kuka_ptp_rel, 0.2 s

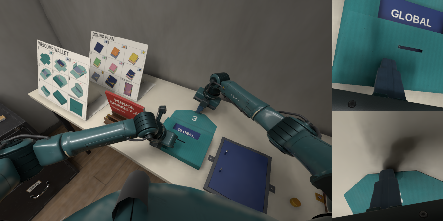R joints 49 31 -44 61 -121 78 54, 593 -268 17, 16 20 -97, -61 -75 -26, 0. L joints 58 15 -86 98 -133 65 43, 424 -79 42, 25 -38 -89, -67 -74 12, 0. Torso joints 403. Base. Head -10 46. Camera 107 -13 552, 69 -12 -72, -17 -99 0

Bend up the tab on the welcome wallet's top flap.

R: PTP_REL {A1 0.98, A2 0.04, A3 0.14, A4 -0.75, A5 0.34, A6 0.64, A7 -0.60}
L: GRIP(0.5)
